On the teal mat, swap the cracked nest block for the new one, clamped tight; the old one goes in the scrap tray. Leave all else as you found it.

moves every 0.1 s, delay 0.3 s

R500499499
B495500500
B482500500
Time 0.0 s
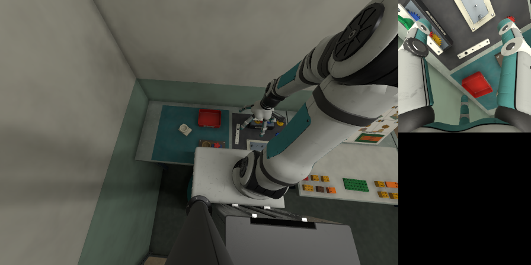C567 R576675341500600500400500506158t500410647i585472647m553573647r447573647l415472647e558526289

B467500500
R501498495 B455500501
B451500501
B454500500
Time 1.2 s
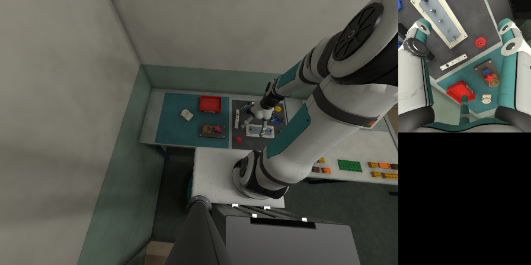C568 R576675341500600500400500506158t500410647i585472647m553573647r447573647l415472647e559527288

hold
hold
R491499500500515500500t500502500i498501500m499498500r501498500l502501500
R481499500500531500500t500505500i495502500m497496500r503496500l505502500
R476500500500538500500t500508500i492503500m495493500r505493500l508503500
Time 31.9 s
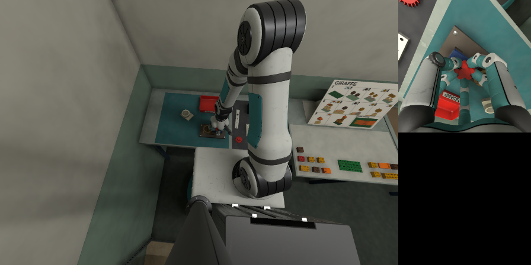C567 R529709342500600500404500527024t500479645i519493645m512516645r488516645l481493645e535546322

R501498500500449501500
R501498500501449500500
R501498500501449500500
R500498500500448500500
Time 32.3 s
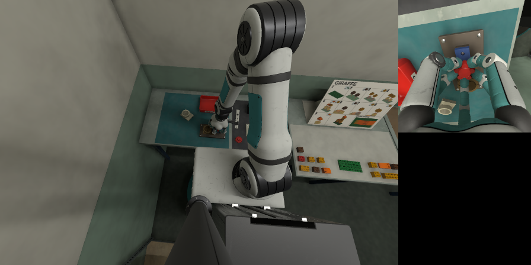C567 R529709342500600499412500452024t500480645i519494645m512516645r488516645l481493645e535546322

R500498500500448500500
R501498500500464500500
R501498500500486500500
Ri482504490m489486490r510484489l519504489
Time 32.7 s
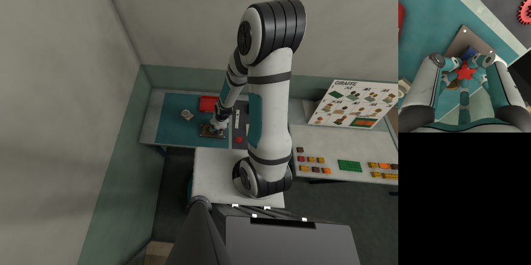C567 R529709342500600500471500404024t500480645i519494645m512516645r488516645l481493645e535546321

hold
Rt500510495i485504492m490488492r508486491l516503491
R500498500500500501500t500504498i493502497m496495497r504494497l507501497
R500498500500499501500t500499500i500501500m500501500r500500501l500501500
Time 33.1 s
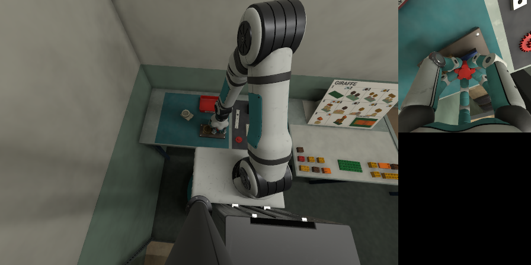C567 R529709342500600500503500400024t500480645i519494645m512516645r488516645l481493645e535546321

R501498500500499500500i501500500r500501500l499500500
Rt500499500m500500499r500500499
Ri500499499m500500499r500500499l500499499
Rt500498499i501499499m501501499r499501499l498499499
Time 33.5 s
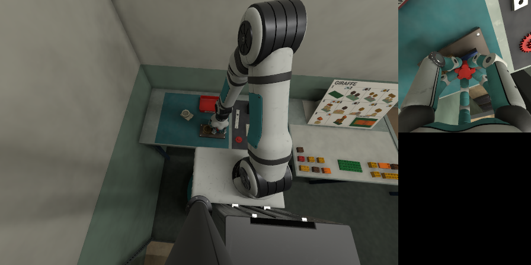C567 R529708342500600500504500400027t500478645i521494646m512518646r487517646l480493646e535546321

R501499499501501500500t500494500i506497500m504504500r496505500l493497500
R500499499501503500500t500492501i509496501m506506501r494507500l492497501
R500499498500519500500i507497501m505506501
R501499499500539500500i504499501m503503501r498504501l496499501
